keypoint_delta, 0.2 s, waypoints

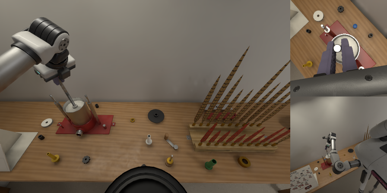R -349 291 386, -48 84 27, 50 1 86, 11. Base. Camera 617, 0 70 71, 100 0 0

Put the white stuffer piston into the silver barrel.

R501530500506500510494500490
